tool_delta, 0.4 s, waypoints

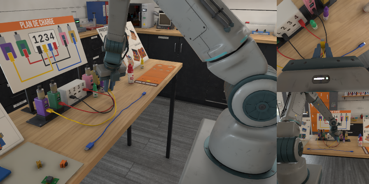R -126 356 798, -20 93 31, 84 0 54, 15. Base. Camera 427, 0 42 91, 100 0 0

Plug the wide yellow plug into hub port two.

R514419513520499450486 B500500500
